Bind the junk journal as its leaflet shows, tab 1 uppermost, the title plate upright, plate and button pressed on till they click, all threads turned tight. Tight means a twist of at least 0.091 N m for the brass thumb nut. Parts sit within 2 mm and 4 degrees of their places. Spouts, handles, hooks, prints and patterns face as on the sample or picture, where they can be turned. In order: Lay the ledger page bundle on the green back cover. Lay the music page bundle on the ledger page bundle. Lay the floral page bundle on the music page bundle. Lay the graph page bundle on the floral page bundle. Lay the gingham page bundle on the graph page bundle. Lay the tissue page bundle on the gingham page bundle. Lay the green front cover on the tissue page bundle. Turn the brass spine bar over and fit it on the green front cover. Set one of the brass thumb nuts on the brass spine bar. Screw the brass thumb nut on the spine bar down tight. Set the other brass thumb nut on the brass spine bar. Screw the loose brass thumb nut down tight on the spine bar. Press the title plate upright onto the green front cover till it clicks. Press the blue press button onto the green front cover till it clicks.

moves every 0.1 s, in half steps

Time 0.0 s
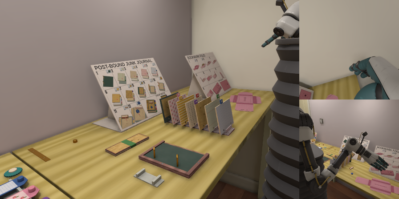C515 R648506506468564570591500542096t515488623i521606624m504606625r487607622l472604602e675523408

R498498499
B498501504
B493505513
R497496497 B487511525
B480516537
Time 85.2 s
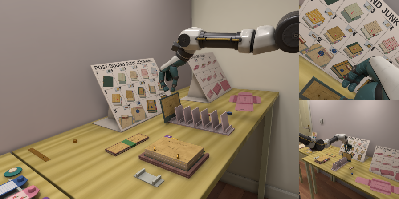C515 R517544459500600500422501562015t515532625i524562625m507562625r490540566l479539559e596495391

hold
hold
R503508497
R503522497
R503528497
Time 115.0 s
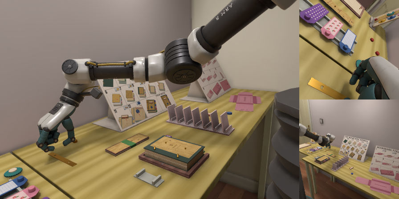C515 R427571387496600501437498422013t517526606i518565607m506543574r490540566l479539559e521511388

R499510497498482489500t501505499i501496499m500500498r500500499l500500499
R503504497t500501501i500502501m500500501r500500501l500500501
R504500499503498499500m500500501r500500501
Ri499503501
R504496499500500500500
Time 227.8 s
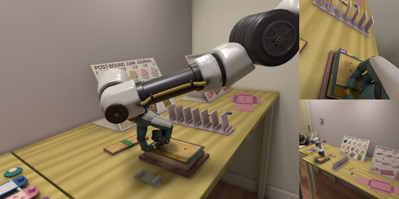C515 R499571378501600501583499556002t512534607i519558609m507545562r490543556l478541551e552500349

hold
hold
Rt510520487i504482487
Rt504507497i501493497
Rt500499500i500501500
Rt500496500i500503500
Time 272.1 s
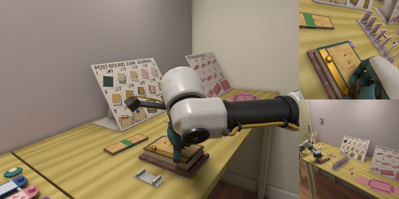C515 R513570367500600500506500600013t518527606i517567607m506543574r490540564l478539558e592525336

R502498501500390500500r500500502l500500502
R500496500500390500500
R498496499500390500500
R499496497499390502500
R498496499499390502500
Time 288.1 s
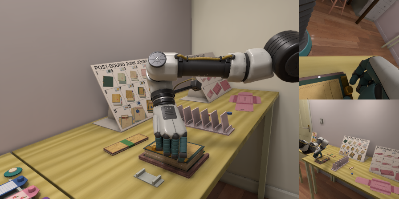C515 R512571367499600500523500403013t517527607i517567608m507544574r490540566l479539559e579509367

R506494496501452498500
R505492498501482498500
hold
R503494499500500500500
hold
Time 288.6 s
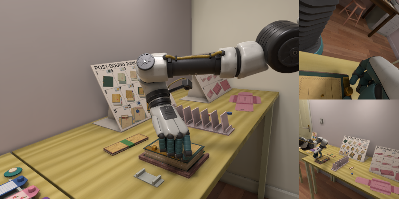C515 R512571367500600500537500407013t517527607i517567608m507544574r490540566l479539559e572504363

Rt500501500i500499500
Rt500505499i500495500
hold
R504496499500502500500i501495500
R504496499500504500500i501495500
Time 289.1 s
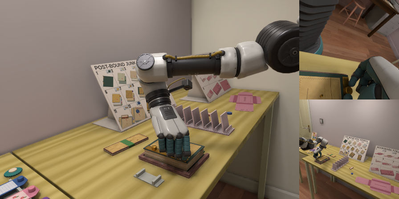C515 R512571367500600500536500407005t517532606i518561608m507544574r490540566l479539559e572504363

R504496499500512500500t500501500i500495500
R503496499500522500500t500502500i500495500
R502498501502544501500t501499500i500499499
R502498501502570501500t501502498i501496497m500500498r500500498l500501499
R502496501499590502500t501505497i501494496m500500497r500500497l501500497
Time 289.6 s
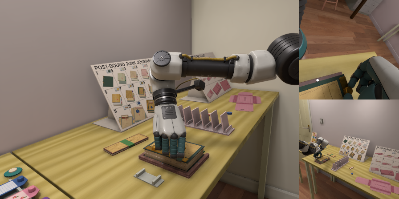C515 R512571367500600501499501400003t517533605i518558607m507544573r490540565l479539559e582511368

R502496501499600502500t500506497m500500497r500500497l501500497
R503496499499606502500t500507498i501492497m500500497r500500497l501500497
R503496499499608502500m500500497r500500497
R503496499499608502500i502492496m500500497r500500497l500500498
R503498499499606502500t501506497m500500497r500500497l500500498
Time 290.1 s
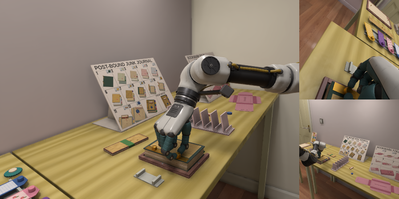C515 R512571368501600501426501433002t517534606i518558608m507544568r490540561l479539555e607523376

R503498499499604502500
R503498499500606500500m500500497r500501497l500501498
R501496498502610501500
R501496498502612501500m500500497l500501498
R501498498502614501500
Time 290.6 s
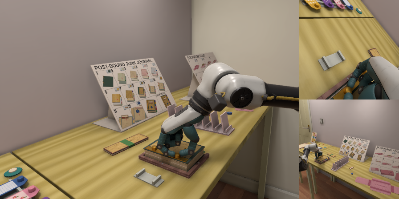C515 R513571368500600499404500529002t517534606i519558608m507544564r490541557l478541552e616532359

R501496498502614501500m500501498r500501499l500501499
R503496497503616499500
R501496496503616499500
R501496498503616499500r499501499
R501496498503616499500
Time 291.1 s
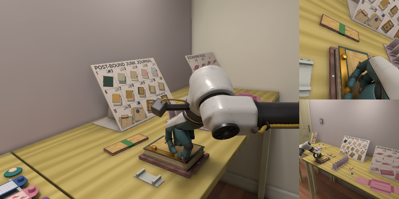C515 R514571368500600499473501596003t517534606i519558608m507545562r490542556l478541551e603530339

R499496497503616499500
R499496497501616498500
R498496499501616498500
R498496499501612498500
R498496499501606498500
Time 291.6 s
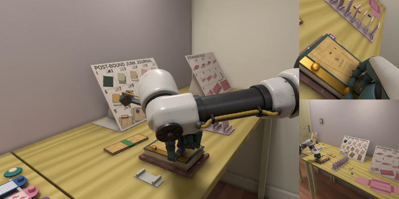C515 R514571367500600500565500576003t516534606i519558608m507545562r490542556l478541551e578515336

R500494500500588500500
R501494503500550500500
R501494503500518500500
hold
hold
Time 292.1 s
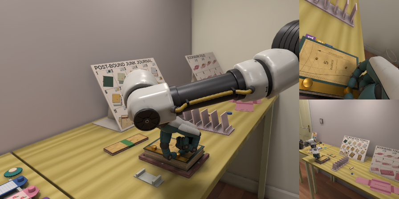C515 R514571367500600501585500552003t516534606i519559608m507545562r490542556l478541551e568504338

Rt501504498i500495497
R499494502500498500500t500501500i500499500
R499494502500496500500t500498500i500502500
R502494501500494500500t500496500i500504500
R503494499499488497500t501493500i500508499m500499502r500499501l500499501
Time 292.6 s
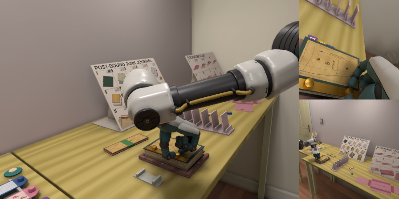C515 R513571367500600501584500555007t516531606i519562608m507545562r490542556l478541551e569505338

R503492497499480497500t501493501i499506500m500499506r501497503l501498503
R503492497500464500500t501497501r500499506l501498505
R503496497500448500500t501500500m500500506r500499505
R503498499500424500500m499500506
R502496501500404500500r500500502l500500502
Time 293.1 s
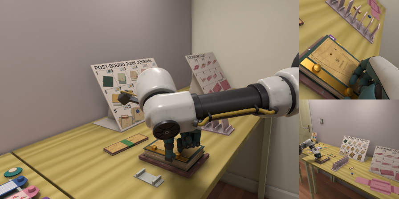C515 R513570367500600500558500581013t517527606i518567608m506544571r490540562l479539556e578514336

R504498501502392501500m500500503r500500502
R502496501502388501500r500500502l500500502
R500496500500390500500m500500501r500500502
R500496500500392500500r500500502l501500502
R500498500499390502500
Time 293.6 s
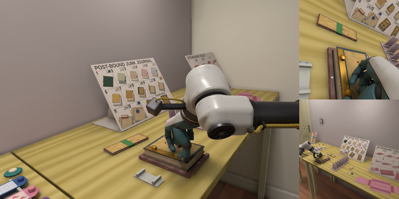C515 R513570368501600500459500591013t517527606i518567608m506544574r490540565l479539559e601529339

R500498500499390502500
R501496498500390500500
R499496497500390500500
R499498497499390502500
R499498497497390501500
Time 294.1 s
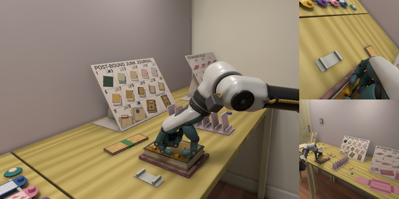C515 R513570368500600501404500527013t517527606i518567608m506544574r490540566l479539560e615532356

R499498497498390499500
R497496497498392499500
R499496497498392499500
R499496496498394499500
R501496496498394499500
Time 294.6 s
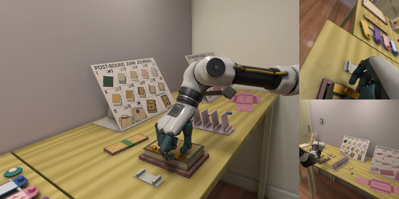C515 R513570367500600502421501438013t517527606i518567608m506544574r490540566l479539560e609524375

R499496497497394497500
R499496497497392497500
R499496496499392497500
R502496494498400499500
R504494495498412499500
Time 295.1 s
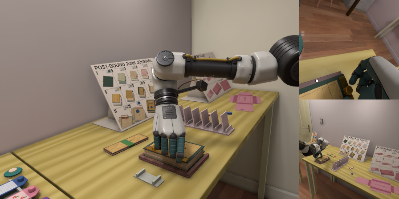C515 R512571367499600501501501400013t517527606i518567608m506544574r490540566l479539560e584512369

R506494496499424497500
R505494498501450498500
hold
hold
R503494499
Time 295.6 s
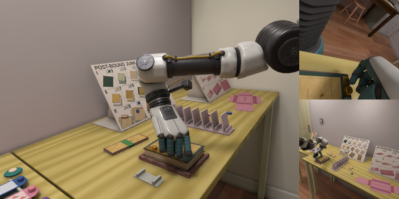C515 R512571367500600500537500407013t517527606i518567608m506544574r490540566l479539560e572504363

hold
R503496497t500505500i500494499
R505496498
R505496498500502500500i500495500
R504496499500504500500i500495500
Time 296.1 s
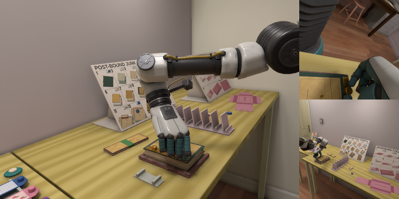C515 R513571367500600500536500407006t517531606i518562608m506544574r490540566l479539560e572504363

R504496499500510500500t500501500i500495500
R503496499500520500500t501502500i501495500
R502496501500542500500t501500499i501498499
R502498501501570503500t501503498i501496497m500500498r500501498l500500498
R504498501501592503500t501506496i501493495m500500497r500500497
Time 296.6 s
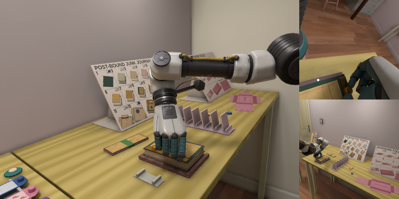C515 R512571367500600501507501400004t518532606i519559608m506544574r490540565l479539559e582511368

R504496501499602502500t501506497m500500497r500500497l501500497
R502494501497608501500t500506498i501492497m500500497r500500497
R501494498497608501500m500500497r500500497l501501497
R501496498499606502500m500500497r500500497
R501496498499604502500t501506497i502492496m500500497r500500497l500500498
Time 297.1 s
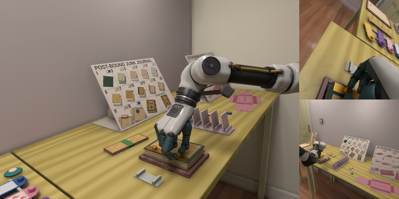C515 R513571368501600500420501440002t517534606i518558608m506544568r490540560l479540554e608523376

R501496498499602502500m500500497r500501497l500500498
R501496498502606501500
R503496499502608501500i501492495m500500497r500501498l500501498
R503496497502612501500
R503498499502614501500
